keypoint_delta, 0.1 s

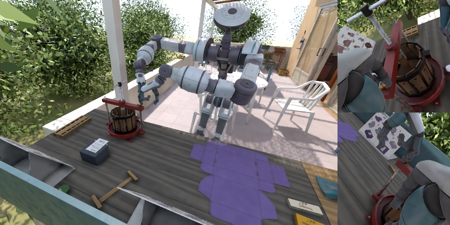R -194 488 1141, 2 98 -18, 6 -18 -98, 16, tips 22 32 153, 23 83 155, 9 54 93. L -119 463 942, -1 100 1, 100 0 7, 45, tips 23 -15 149, 21 -105 150, 9 -55 93. Base. Camera 743, 2 49 87, 100 -4 0

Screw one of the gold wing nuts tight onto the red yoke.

R502499499500500505500498497t500500500i500501500m500500500 L505500496489499499514499500t500500500i502526496m500500500
